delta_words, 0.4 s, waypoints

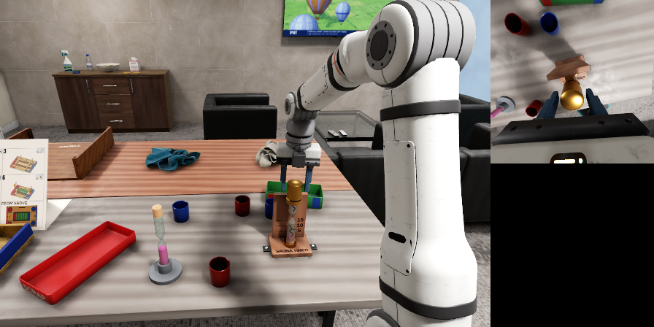R 138 405 733, 0 100 0, 100 0 -9, 53. Camera 620, 0 42 91, 100 -1 0

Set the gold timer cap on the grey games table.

R left 1 cw 45
